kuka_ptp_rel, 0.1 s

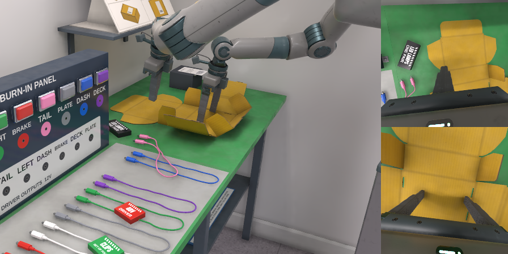R joints 29 20 -50 80 31 -80 29, 589 -154 16, 13 3 -99, 21 -98 0, 127. L joints 51 10 -68 63 44 -69 63, 711 17 99, 24 -12 -96, 21 -96 17, 0. Torso joints 931. Base. Camera -193 1144 629, 50 -77 -40, -82 -57 7

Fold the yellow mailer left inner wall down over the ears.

R: GRIP(127.8)
L: PTP_REL {A1 -0.25, A2 -1.18, A3 0.16, A4 -3.42, A5 0.82, A6 1.37, A7 -2.10}
